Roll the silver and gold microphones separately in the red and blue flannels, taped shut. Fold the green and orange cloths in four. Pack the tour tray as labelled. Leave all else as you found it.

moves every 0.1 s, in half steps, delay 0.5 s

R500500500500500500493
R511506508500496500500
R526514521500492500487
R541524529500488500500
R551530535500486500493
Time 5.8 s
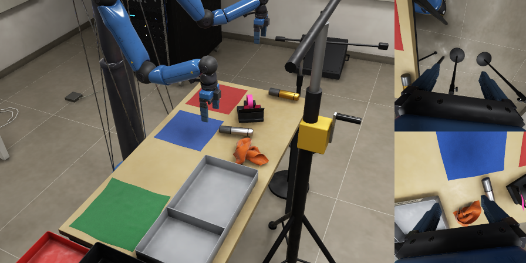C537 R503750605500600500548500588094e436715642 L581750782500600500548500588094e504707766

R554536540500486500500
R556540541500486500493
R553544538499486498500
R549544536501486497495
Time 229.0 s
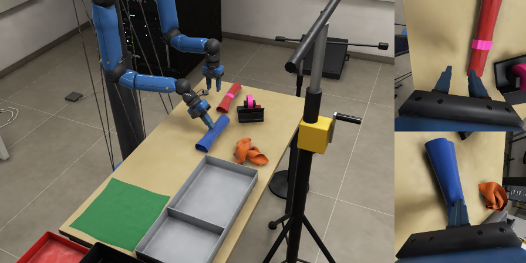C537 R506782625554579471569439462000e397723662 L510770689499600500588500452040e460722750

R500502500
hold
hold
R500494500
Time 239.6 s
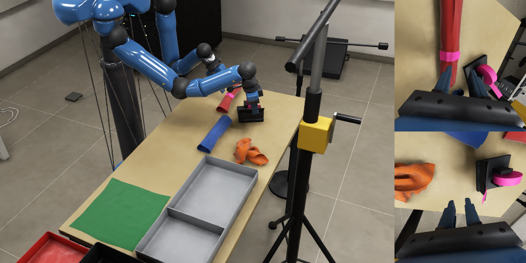C537 R553760624518597518498482598025e472734637 L528774691546585475575447459040e456770754

R509498522527496509500
R508498521524498508500
R507498519521498507500
R507498514516498505500
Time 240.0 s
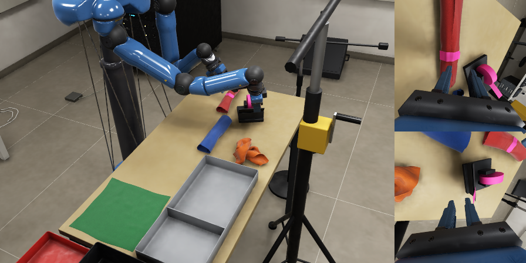C537 R556760629510592538499462592025e476727634 L528774691546585475575447459040e456770754

R505496511511500504500
R501498506505500502500
hold
hold
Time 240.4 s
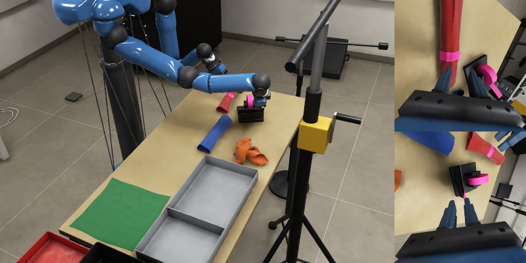C537 R558760634503583556501444583022e481717630 L528774691546585475575447459040e456770754

R500508504
R501514511
R500518513
R500518513
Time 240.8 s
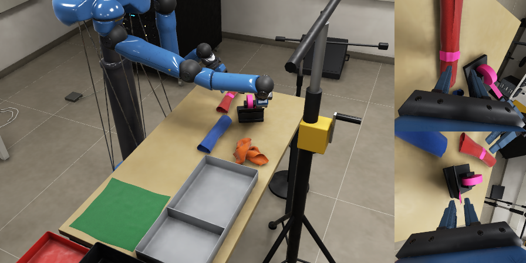C537 R558760636501578562501438578022e484709629 L528774691546585475575447459040e456770754

R499514512
R500508509
R500504504
hold
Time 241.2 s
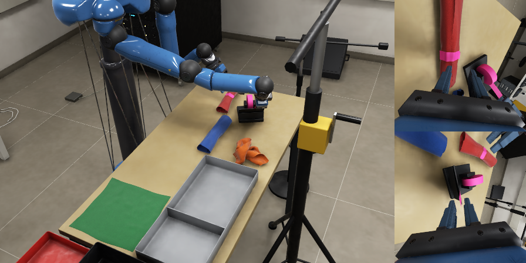C537 R559762637501579562501438579022e484709629 L528774691546585475575447459040e456770754

R500500500500500500478
hold
hold
hold
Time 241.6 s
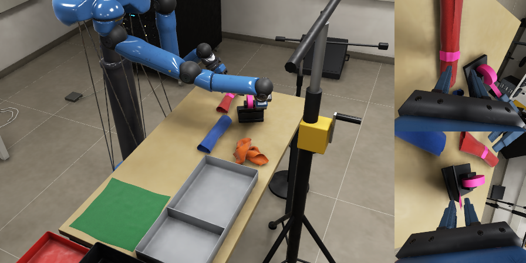C537 R559765640501579562501438579022e483712631 L528774691546585475575447459040e456770754

hold
hold
R500496504
R500494509
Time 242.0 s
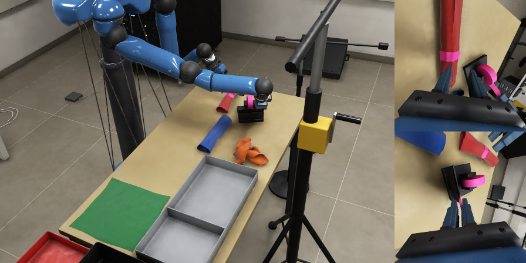C537 R559765640501579562501438579005e483711631 L528774691546585475575447459040e456770754

R499494512
R498494514
R500494518
R501494520
R498494519
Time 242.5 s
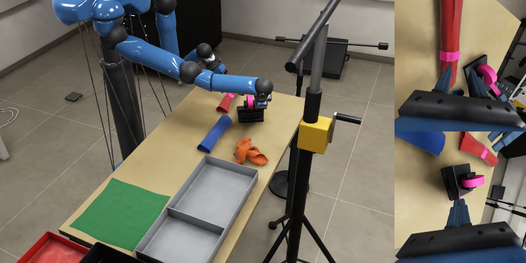C537 R559764640501579562501438579001e483712631 L528774691546585475575447459040e456770754

R498494519
R501494520
R501492520
R500490518
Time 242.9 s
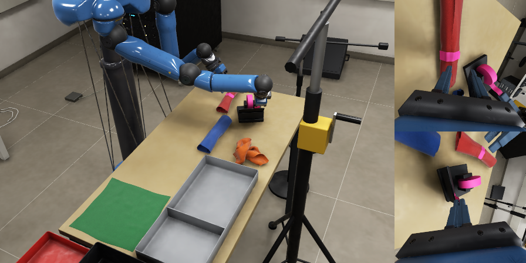C537 R559763643501579562501438579001e483715633 L528774691546585475575447459040e456770754

R499490516
R498486514
R499484512
R500486509
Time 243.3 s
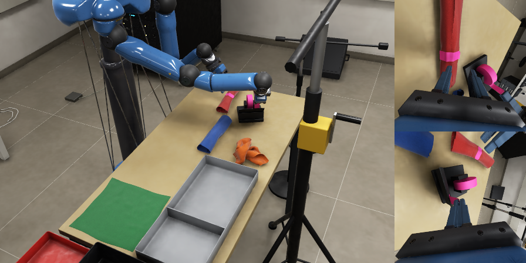C537 R559762647501579562501438579001e482718635 L528774691546585475575447459040e456770754

R499486507
R498492505
hold
R500500500
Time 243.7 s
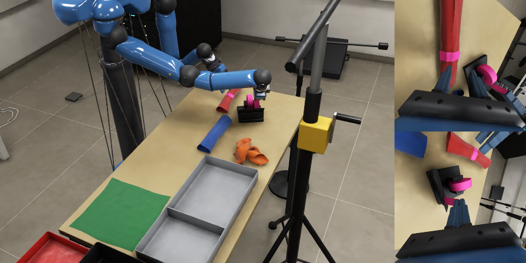C537 R559760651501579562501438579001e482720637 L528774691546585475575447459040e456770754

hold
hold
hold
hold
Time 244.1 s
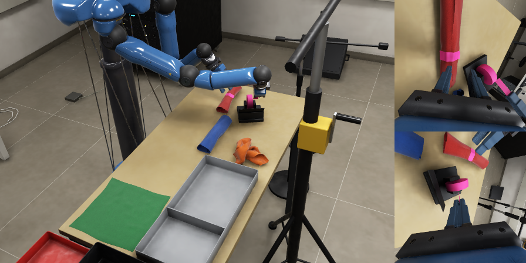C537 R559758653501579562501438579001e482720638 L528774691546585475575447459040e456770754

hold
R496496497499506494500
R490490494496514487500
R485488492493520481500
R482484491494524479500
R481486489495526480500
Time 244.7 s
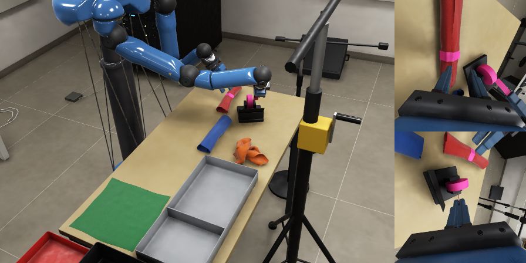C537 R559758653501579562501438579001e482720638 L528774691546585475575447459040e456770754

R480488488495526482500
R480490488496524487500
R480496488498524492500
R481500489498522496500
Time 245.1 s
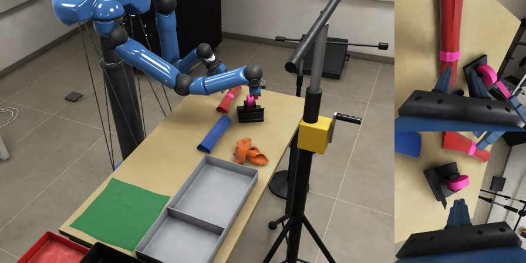C537 R557756651514580558503441580001e475731639 L528774691546585475575447459040e456770754

R482500487497522499500
R482502487498524501500
R482504487496526502500
R481504485495528503500
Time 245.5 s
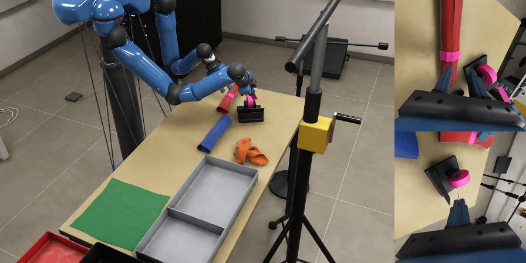C537 R552753648537579549513443581001e464744641 L528774691546585475575447459040e456770754

R481504485496530504500
R481504485496530504500
R483504484494530505500
R482506482495530507500
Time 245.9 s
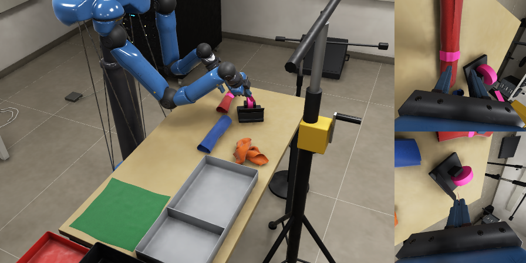C537 R549753646545579542525444579001e458750643 L528774691546585475575447459040e456770754

R480506483495532507500
R480506483495532507500
R479508484496532506500
R478506482496532506500
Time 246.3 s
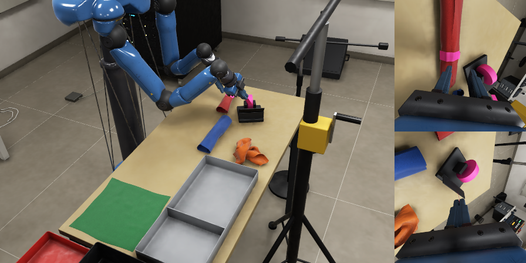C537 R544755642551582526546448572001e453754645 L528774691546585475575447459040e456770754

R479506484497530508500
R479508484499530507500
R479508484500530504500
R477506485500528504500
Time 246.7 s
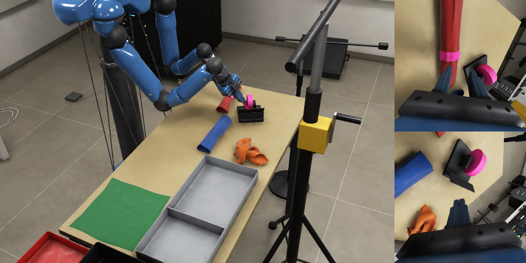C537 R540756638551585510565454560001e450756648 L528774691546585475575447459040e456770754

R477506485502526504500
R477508485504526503500
R477508485505526502500
R475506486506528499500
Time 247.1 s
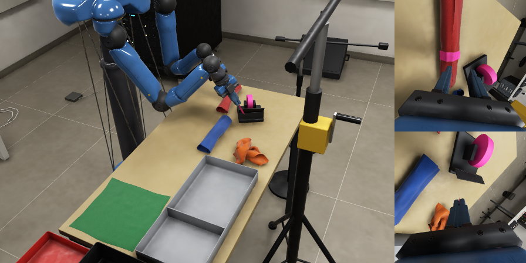C537 R535758634548588497580458543001e448758650 L528774691546585475575447459040e456770754

R473508487508530498500
R472508485509534496500
R471508483509536496500
R471510483511536495500
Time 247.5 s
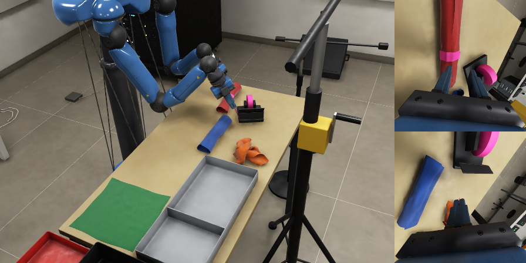C537 R530759631544589489588459525001e445759651 L528774691546585475575447459040e456770754

R472510485511534495500
R473510487509532496500
R473512487509532496500
R476514488508528494500
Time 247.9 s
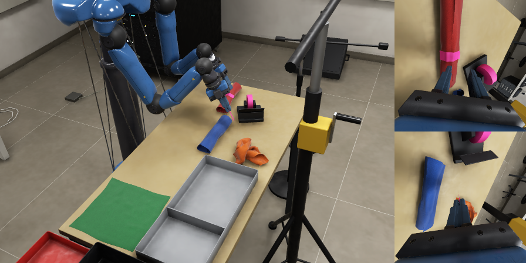C537 R524761628543589485590457504001e441762651 L528774691546585475575447459040e456770754

R477516489506522495500
R480516492504516498500
R484518495504510500500
R487524497503504501500
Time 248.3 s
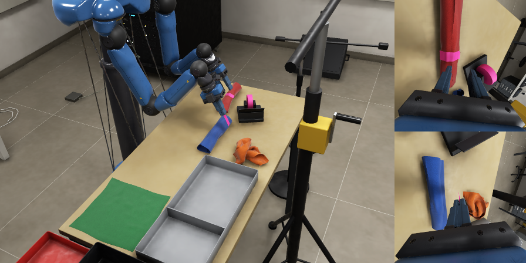C537 R517764624542588480585454473001e435764652 L528774691546585475575447459040e456770754

R490528498502500504500
R493518499
R497506499
hold
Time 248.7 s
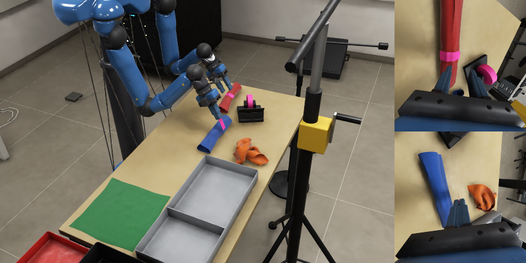C537 R513767622541588477578453459001e430766653 L527774691546585475575447459040e456770754

hold
hold
hold
R496494502496500493500
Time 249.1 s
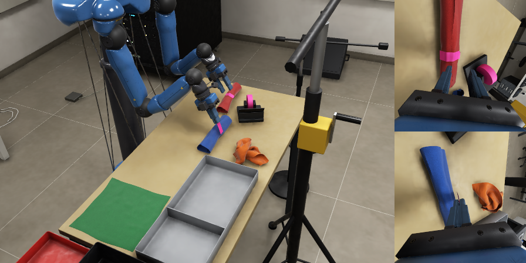C537 R511772622540589478578455458001e426767653 L528774691546585475575447459040e456770754

R491488504494500487500
R486488507492500484500
R486488507491500482500
R484492508491500482500
R484496508491500482500
R486500507490500485500
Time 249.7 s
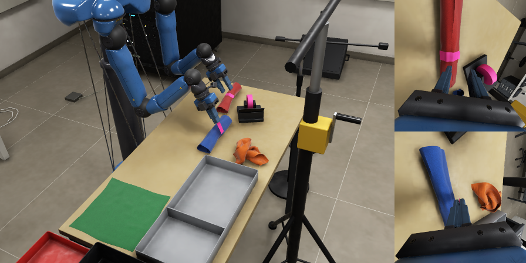C537 R510771622543587477577451459001e425767654 L528774691546585475575447459040e456770754

R486500507491502487500
R487504506495500489500
R489508505496500493500
R493510504497500495500
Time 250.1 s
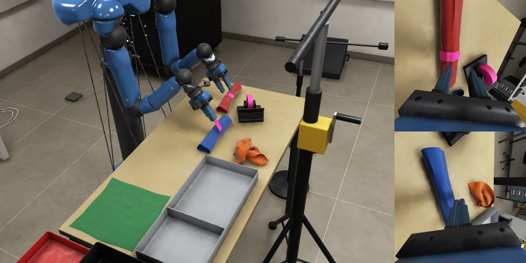C537 R507769624554579471570439462001e415769657 L527774691546585475575447459040e456770754

R496510502498500496500
R498506501
hold
hold
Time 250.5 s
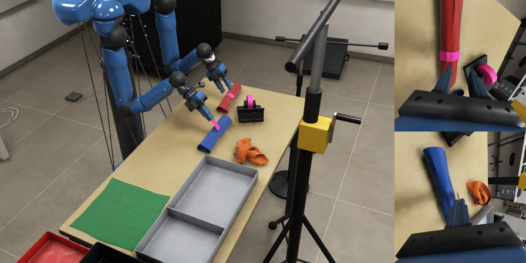C537 R504769625560573467564431465001e404770660 L527774691546585475575447459040e456770754

hold
hold
R498502501
R496506502499500498500
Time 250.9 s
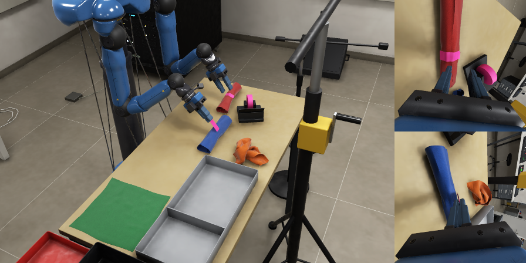C537 R503771625562571466562429466001e400770661 L528774691546585475575447459040e456770754

R496508502
R495510503499500498500
R493510504498500496500
R493510504498500496500
R491508504498500496500
R492510506497500495500
R492512506497500495500
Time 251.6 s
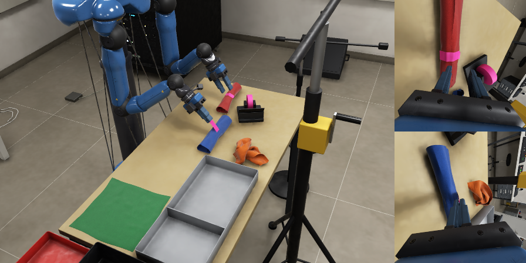C537 R503772626563570466562429467001e398770662 L528774691546585475575447459040e456770754

R491514504498500496500
R491514504498500496500
R493516504497500495500
R495518503497500495500
